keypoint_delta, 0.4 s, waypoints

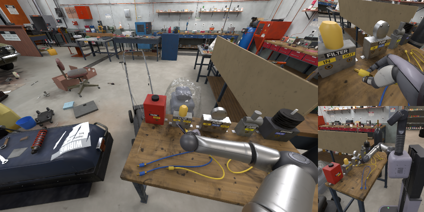R 171 519 375, -20 80 56, 95 1 33, 4, tips 11 28 105, 13 51 105, 6 38 53, -9 36 46. Base. Camera 618, 0 64 77, 100 0 0

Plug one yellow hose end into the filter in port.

R441515529555505510549505493t505530486i506471484m500500500r500500500 B500500500
